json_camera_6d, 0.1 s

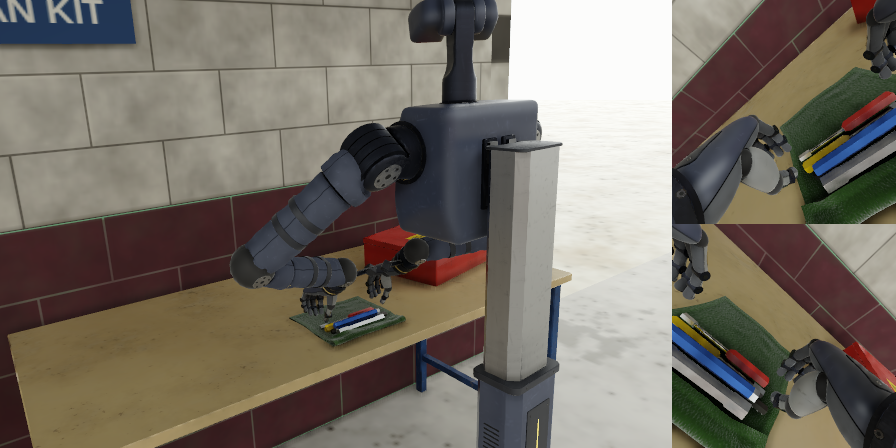R 126 220 1640, -9 91 40, -66 -35 66, 24, tips 15 27 125, 21 66 126, 4 66 125, -13 67 122, -27 69 109. L -37 254 1529, -7 90 42, 51 39 -76, 24, tips 15 -27 124, 21 -66 126, 4 -67 125, -13 -67 122, -28 -69 109. Base. Camera 697, -4 -97 -25
{"right": {"position": [0.126, 0.220, 1.640], "rotation": [-0.743, 0.207, -0.637, -0.664, -0.352, 0.660], "gripper": 0.024, "thumb": [0.015, 0.027, 0.125], "index": [0.021, 0.066, 0.126], "middle": [0.004, 0.066, 0.125], "ring": [-0.013, 0.067, 0.122], "little": [-0.027, 0.069, 0.109]}, "left": {"position": [-0.037, 0.254, 1.529], "rotation": [0.857, -0.161, 0.490, 0.511, 0.394, -0.764], "gripper": 0.024, "thumb": [0.015, -0.027, 0.124], "index": [0.021, -0.066, 0.126], "middle": [0.004, -0.067, 0.125], "ring": [-0.013, -0.067, 0.122], "little": [-0.028, -0.069, 0.109]}, "base": [0.000, 0.000, 0.000]}

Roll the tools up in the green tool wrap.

{"right": {"position": [0.142, 0.222, 1.629], "rotation": [-0.766, 0.201, -0.611, -0.627, -0.446, 0.639], "gripper": 0.024, "thumb": [0.015, 0.027, 0.125], "index": [0.021, 0.066, 0.126], "middle": [0.004, 0.066, 0.125], "ring": [-0.013, 0.067, 0.122], "little": [-0.027, 0.069, 0.109]}, "left": {"position": [-0.030, 0.258, 1.513], "rotation": [0.833, -0.173, 0.526, 0.537, 0.479, -0.694], "gripper": 0.024, "thumb": [0.015, -0.027, 0.124], "index": [0.021, -0.066, 0.126], "middle": [0.004, -0.067, 0.125], "ring": [-0.013, -0.067, 0.121], "little": [-0.028, -0.069, 0.109]}, "base": [0.000, 0.000, 0.000]}
